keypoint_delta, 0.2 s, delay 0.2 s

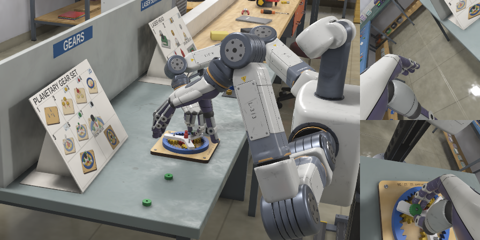R 88 775 1865, 0 100 0, 60 0 -80, 14, tips 9 32 123, 25 61 125, 7 61 125, -10 42 56, -22 42 51. L 39 489 1157, 0 100 0, 96 0 -27, 96, tips 15 12 123, 21 -106 124, 4 -106 125, -13 -107 122, -28 -104 102. Camera 828, 2 37 93, 100 -5 0

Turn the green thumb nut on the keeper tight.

R500500502524501491479500505t512522492i496486494m499490495r499500500l501499501 L500500500
